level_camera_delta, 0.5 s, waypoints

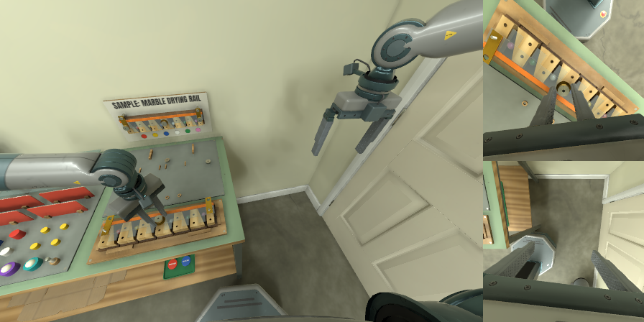R 290 321 362, 0 100 0, 100 0 7, 128. L -288 535 247, 0 100 0, -51 0 -86, 33. Base. Camera 598, 0 72 70, 100 0 0

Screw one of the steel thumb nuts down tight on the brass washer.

R500500500 L500501500500445500500 B500500500
